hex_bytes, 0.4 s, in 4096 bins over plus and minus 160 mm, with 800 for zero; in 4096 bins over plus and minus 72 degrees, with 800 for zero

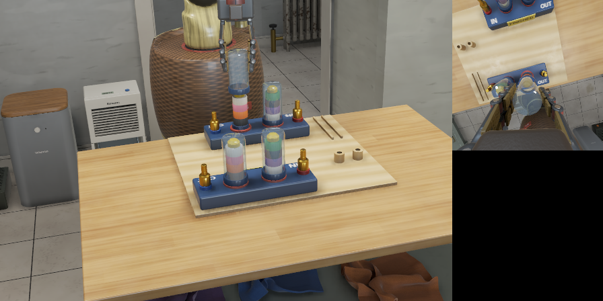R 1 537 1634, -1 100 -1, -100 -1 0, 53. Base. Camera 769, -2 44 90, 100 6 0

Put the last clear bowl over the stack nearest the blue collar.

8087F4B0A8008008009ED800800800
